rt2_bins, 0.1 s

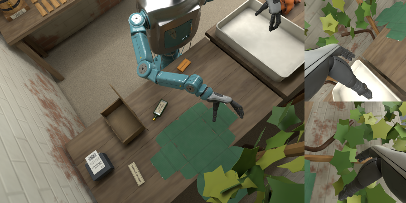R 798 -99 1075, 81 -11 -57, 35 88 32, 96, tips 15 -12 123, 21 106 124, 4 106 125. L 462 329 1137, 0 0 -100, -100 0 0, 96, tips 15 12 123, 21 -106 124, 4 -106 125. Base. Camera 900 -430 1927, -37 6 -93, 43 89 -11

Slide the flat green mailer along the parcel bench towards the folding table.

0 122 115 105 138 155 118 0 128 128 128 128 128 128 128 128 128 128 128 128 128 128 128 0 128 128 128 128 128 128 128 128 128 128 128 128
